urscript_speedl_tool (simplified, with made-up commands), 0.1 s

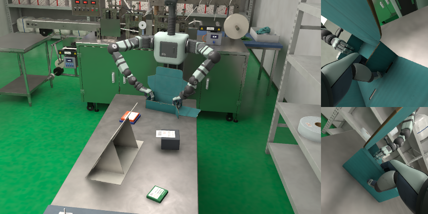R -49 972 2124, 28 96 -10, 90 -29 -33, 10, tips 14 32 102, 20 54 106, 3 55 106, -10 55 102. L 162 998 2055, 0 100 0, 82 0 -57, 0, tips 14 -30 106, 19 -41 105, 3 -42 104, -10 -38 101. Base. Camera 1814, 1 44 90, 100 -3 0

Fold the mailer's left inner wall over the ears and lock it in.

right: speedl(in_tool([0.000, 0.000, 0.000, 0.00, 0.00, 0.00]), a=5)
right: rq_move(253)
right: set_thumb([0.000, 0.000, 0.000])
right: set_index([0.000, 0.000, 0.000])
right: set_middle([0.000, 0.000, 0.000])
right: set_ring([0.000, 0.000, 0.000])
left: speedl(in_tool([0.000, 0.000, 0.000, 0.00, 0.00, 0.00]), a=5)
left: rq_move(255)
left: set_thumb([0.000, 0.000, 0.000])
left: set_index([0.000, 0.000, 0.000])
left: set_middle([0.000, 0.000, 0.000])
left: set_ring([0.000, 0.000, 0.000])
set_base([0.000, 0.000, 0.00])
